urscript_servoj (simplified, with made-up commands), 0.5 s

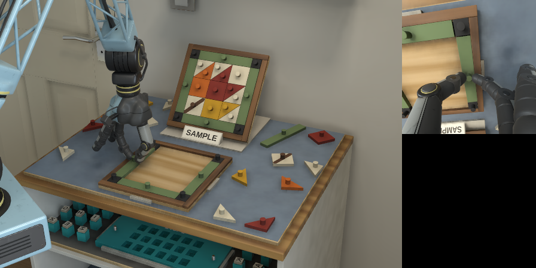R joints 1 27 27 128 -25 30 -63, 526 190 53, 1 0 -100, -32 95 0, 10, tips 0 -17 176, 30 109 170, 0 16 178, -30 109 169. Torso joints 483. Base. Camera -130 -1101 864, 49 73 -47, 82 -57 -2
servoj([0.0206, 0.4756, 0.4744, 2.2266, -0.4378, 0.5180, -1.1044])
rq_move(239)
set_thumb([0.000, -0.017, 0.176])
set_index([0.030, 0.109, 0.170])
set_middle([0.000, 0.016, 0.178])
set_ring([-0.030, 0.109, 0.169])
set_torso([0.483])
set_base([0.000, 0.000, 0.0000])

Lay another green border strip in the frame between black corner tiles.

servoj([0.0201, 0.4777, 0.4732, 2.2268, -0.4391, 0.5146, -1.1034])
rq_move(236)
set_thumb([0.000, -0.019, 0.176])
set_index([0.030, 0.110, 0.170])
set_middle([0.000, 0.017, 0.178])
set_ring([-0.030, 0.109, 0.168])
set_base([0.000, 0.000, 0.0002])
